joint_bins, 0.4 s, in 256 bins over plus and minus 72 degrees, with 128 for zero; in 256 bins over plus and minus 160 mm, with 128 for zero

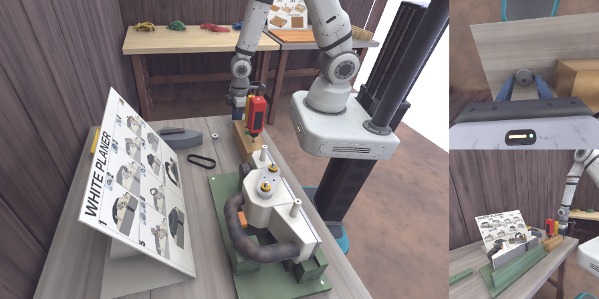R joints -3 29 139 0 12 -12, 398 16 10, 0 0 -100, -27 96 0, 46. Torso joints 519. Base. Camera 444 856 537, 0 -78 -63, -100 -3 4

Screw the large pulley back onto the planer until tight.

128 130 128 128 127 128 13 128 128 128 128
